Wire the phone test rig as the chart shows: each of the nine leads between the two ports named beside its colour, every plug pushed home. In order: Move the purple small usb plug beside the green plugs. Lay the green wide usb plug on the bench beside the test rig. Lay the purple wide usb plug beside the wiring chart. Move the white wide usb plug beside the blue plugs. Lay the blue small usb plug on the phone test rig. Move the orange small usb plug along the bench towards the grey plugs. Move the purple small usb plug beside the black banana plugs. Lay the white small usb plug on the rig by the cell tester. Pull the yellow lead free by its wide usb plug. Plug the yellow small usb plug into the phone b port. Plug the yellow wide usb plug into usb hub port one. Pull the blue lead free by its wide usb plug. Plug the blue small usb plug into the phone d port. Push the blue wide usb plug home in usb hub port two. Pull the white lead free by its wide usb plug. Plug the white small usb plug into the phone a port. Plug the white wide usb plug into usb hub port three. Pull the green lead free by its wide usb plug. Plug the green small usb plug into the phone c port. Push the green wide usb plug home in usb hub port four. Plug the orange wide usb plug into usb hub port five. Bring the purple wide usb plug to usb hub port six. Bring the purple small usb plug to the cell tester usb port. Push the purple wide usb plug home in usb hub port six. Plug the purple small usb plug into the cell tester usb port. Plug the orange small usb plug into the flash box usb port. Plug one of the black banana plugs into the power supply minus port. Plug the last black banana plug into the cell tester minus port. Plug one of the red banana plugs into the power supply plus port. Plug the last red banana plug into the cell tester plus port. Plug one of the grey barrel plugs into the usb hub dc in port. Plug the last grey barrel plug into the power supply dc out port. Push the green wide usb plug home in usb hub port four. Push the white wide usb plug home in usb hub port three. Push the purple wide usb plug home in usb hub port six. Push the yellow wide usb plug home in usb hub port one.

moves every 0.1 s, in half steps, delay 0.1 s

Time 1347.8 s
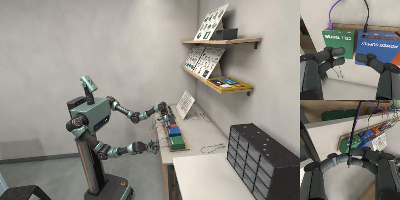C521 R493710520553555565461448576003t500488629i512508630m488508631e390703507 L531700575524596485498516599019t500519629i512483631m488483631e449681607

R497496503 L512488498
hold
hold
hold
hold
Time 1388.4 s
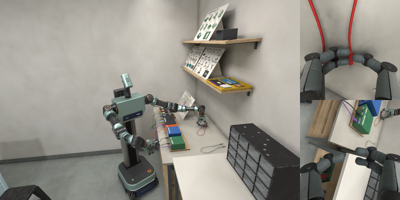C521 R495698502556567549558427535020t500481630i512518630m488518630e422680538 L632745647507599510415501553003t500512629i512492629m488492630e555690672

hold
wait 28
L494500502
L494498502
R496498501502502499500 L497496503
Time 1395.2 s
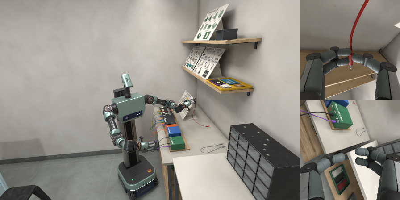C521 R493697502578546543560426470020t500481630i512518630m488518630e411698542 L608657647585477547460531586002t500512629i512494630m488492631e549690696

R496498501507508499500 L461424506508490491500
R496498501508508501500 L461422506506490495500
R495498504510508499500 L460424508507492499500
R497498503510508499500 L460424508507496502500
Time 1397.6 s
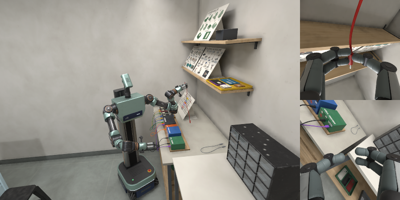C521 R492696503584539537553433448020t500481630i512518630m488518630e407704545 L585615650584475549455520587002t500512629i512494630m488492631e554693665

R497496503510508499500 L503468435507532505500
R497498503510506499500 L510474419508536504500
R497498503507506499500 L511476413507536502500
R497498503507508499500 L508476407507538502500
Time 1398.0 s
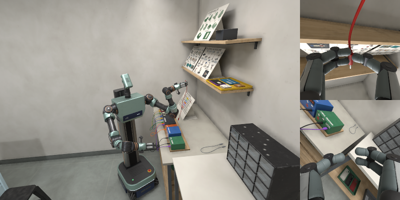C521 R492696502586536535551437441020t500481630i512518630m488518630e406706546 L586608637593478529474514595002t500512629i512494630m488492631e550694643

R497498503510508499500 L504476405508538501500
R495496504510508499500 L500476403507538499500
R495496504510508499500 L495476400507538499500
R497498503510508499500 L491476398509538498500
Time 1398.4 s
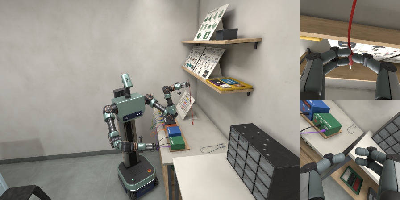C521 R492696503588534532547441434020t500481630i512518630m488518630e405708547 L587603616598478502500509600002t500512629i512494630m488492631e543692627

R497498503507508499500 L486476399509538498500
R497496503507508499500 L484478399507538496500
R497498503508508501500 L478478399506540498500
R497498503510506499500 L475480398507540499500
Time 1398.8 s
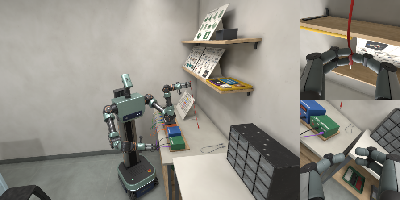C521 R492696503590532529543445428020t500481630i512518630m488518630e403710549 L585598593594478474527503596002t500512629i512494630m488492631e536689616

R497498503510506499500 L472482401507538499500
R497496503508508501500 L468484399507538496500
R497496503508508501500 L464486400507538496500
R497498503509508498500 L462486404506538498500
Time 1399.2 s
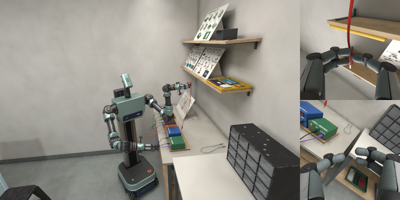C521 R491696503591531526539451422020t500481630i512518630m488518630e402712550 L580595570583480449552498585002t500512629i512494630m488492631e530685609

R497498503509508498500 L459488407507538499500
R497496503508508501500 L456490404507538499500
R497496503508508501500 L452492405506538501500
R496498501508508501500 L450496409506538501500
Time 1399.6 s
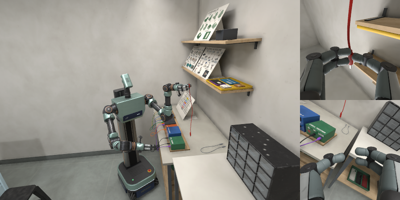C521 R491696503593529523534456417020t500481630i512518630m488518630e401714551 L571593549566482427573493568002t500512629i512494630m488492631e526681603

R495498504509508498500 L446496410506538501500
R495496504509508498500 L443498410507538502500
R497496503508508501500 L440500412507538502500
R497496503508508501500 L440502415507538502500
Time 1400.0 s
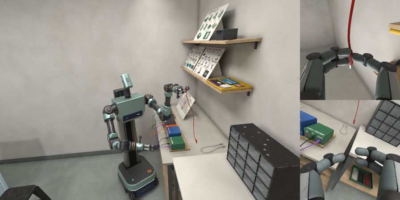C521 R490695503594527519529461412020t500481630i512518630m488518630e399716553 L559593528545486412588492546002t500512629i512494630m488492631e521676599

R497498503510508499500 L437504415507538502500
R497498503509508498500 L438506419505538503500
R497496503507508499500 L439508426507536505500
R497496503507506499500 L441508432507534505500
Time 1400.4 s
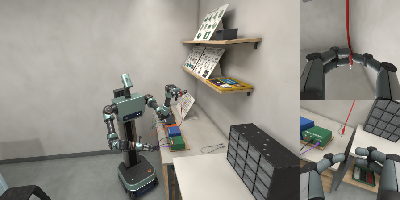C521 R490695503595526515523467408020t500481630i512518630m488518630e398717554 L546594509519492402598492520002t500512629i512494630m488492631e518671595

R497496503507506499500 L443508438507530505500
R497498503506506501500 L448508444504528505500
R497496503506506501500 L453506450504524505500
R498496504504504499500 L459508456504522505500
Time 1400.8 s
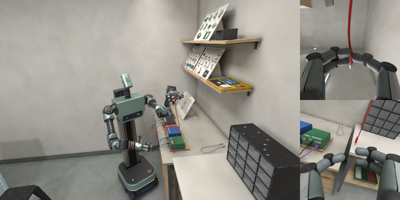C521 R489695503596525512519472406020t500481630i512518630m488518630e397718556 L533596495497496400600495498002t500512629i512494630m488492631e515664593

R500496503504504499500 L462506464503518503500
R498496501503504500500 L467506467503516503500
R498496501503504500500 L473504473504514502500
L478504480504510502500
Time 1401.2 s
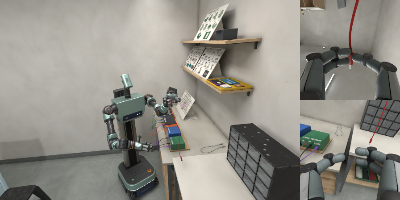C521 R489695503596525510516475404020t500481630i512518630m488518630e397719556 L525598486484499401599499484002t500512629i512494630m488492631e513659592

R498498504502502499500 L484502487501508502500
L488502492
L493500498500502500500
hold
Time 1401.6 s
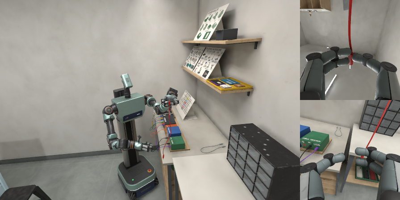C521 R489695503597524508514476404020t500481630i512518630m488518630e396720557 L521599482478500403597500478002t500512629i512494630m488492631e512655591

hold
hold
hold
hold
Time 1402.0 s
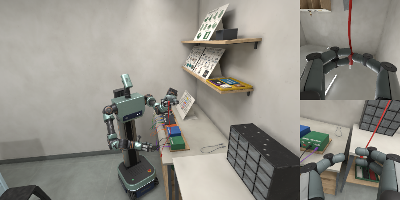C521 R489695503597524508514476404020t500481630i512518630m488518630e396719557 L521599482477500403597500477002t500512629i512494630m488492631e512655591

R503496503 L501498507
hold
hold
L501498504
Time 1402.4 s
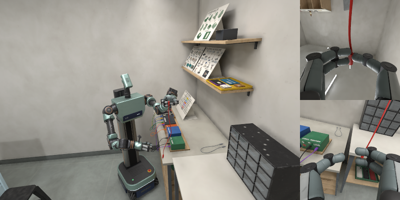C521 R489694503597524508514476404020t500481630i512518630m488518630e397719557 L521599482477500403597500477002t500512629i512494630m488492631e512655591

hold
hold
L498498504
hold
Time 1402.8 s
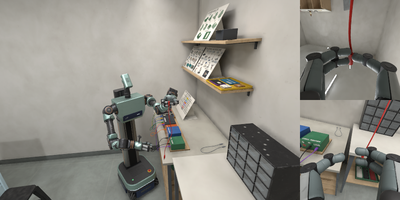C521 R489694503597524508514476404020t500481630i512518630m488518630e397719557 L521599482477500403597500477002t500512629i512494630m488492631e513655591

hold
R500494503 L498494504
R500482503e502480499 L498480504e501480502
R500464503e502462499 L498462504e501462502
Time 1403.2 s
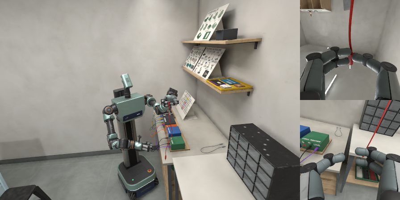C521 R489694503597524508514476404020t500481630i512518630m488518630e397719557 L521599482477500403597500477002t500512629i512494630m488492631e512655591

R498450504e503452497 L499448506e501448502
R498444504e503452495 L499446506e503444500
R500446503e503452495 L500446503e503444500
R500456503e503456497 L500456503e501454502
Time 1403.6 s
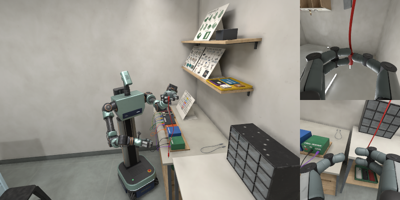C521 R489685503597524508514476404020t500481630i512518630m488518630e397711557 L521590482477500403597500477002t500512629i512494630m488492631e513646591

R500460503e502456499 L500460503e500458500
R498470501e500460503 L500472503e500470500
L498486504
hold
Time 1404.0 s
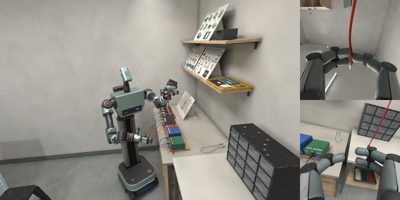C521 R489677503597524508514476404020t500481630i512518630m488518630e396702557 L521582482477500403597500477002t500512629i512494630m488492631e513638591

hold
R501496502
hold
hold
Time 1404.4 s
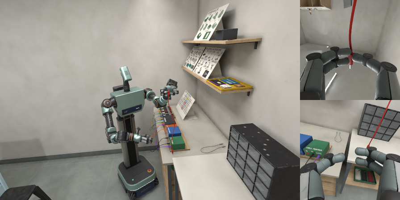C521 R489677503597524508514476404020t500481630i512518630m488518630e396702557 L521582482477500403597500477002t500512629i512494630m488492631e512638591

hold
hold
hold
B499496504
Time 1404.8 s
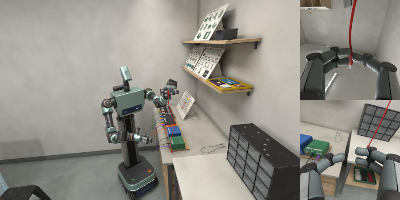C521 R489677503597524508514476404020t500481630i512518630m488518630e396702557 L521582482477500403597500477002t500512629i512494630m488492631e512638591

B498488514
B495477526
B493467537
B491458548
